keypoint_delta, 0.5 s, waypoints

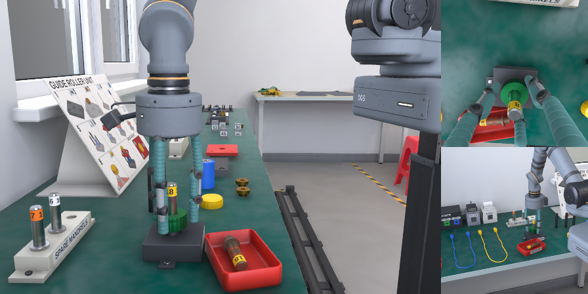R -79 244 599, 0 100 0, -72 0 70, 55. Base. Camera 1082, 0 21 98, 100 0 0

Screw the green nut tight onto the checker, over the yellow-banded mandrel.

R501502501521499578478500422 B500500500
